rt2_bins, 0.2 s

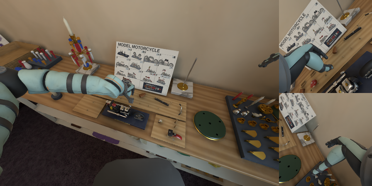R 377 -456 1149, 0 0 -100, 100 0 0, 81, tips 13 -10 103, 18 89 104, 3 90 105. L 481 31 909, 1 -4 -100, -91 42 -2, 13, tips 12 -22 105, 13 -57 105, 5 -36 62. Base. Head -2 44. Camera 139 -4 1363, 62 -2 -78, -3 -100 0

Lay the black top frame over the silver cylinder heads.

0 128 128 128 128 128 128 0 128 128 128 128 128 128 128 128 128 128 128 128 128 128 128 204 128 130 128 128 125 129 128 128 131 128 128 128 128 128
